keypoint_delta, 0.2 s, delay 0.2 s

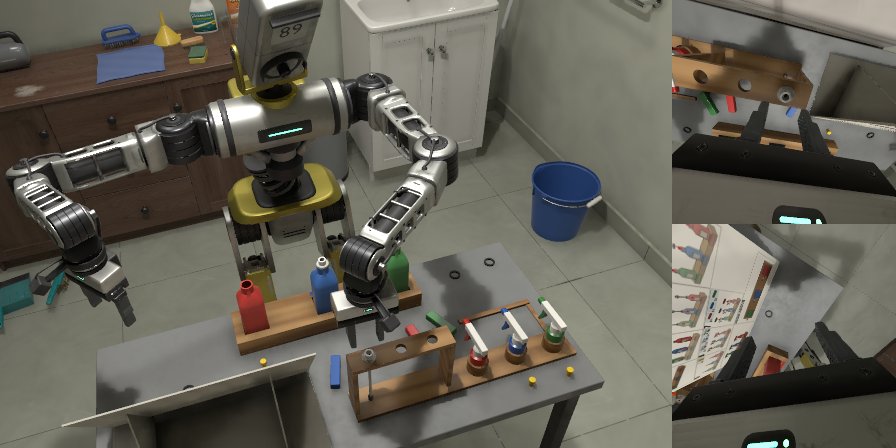R -469 822 708, 0 100 0, -84 1 54, 84. L 0 892 675, 0 100 1, -97 0 -26, 42. Base. Camera 1101, -4 67 74, 100 6 0

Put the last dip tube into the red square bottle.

R500500500500500500500500500 L503501489502500497501499501 B500500500
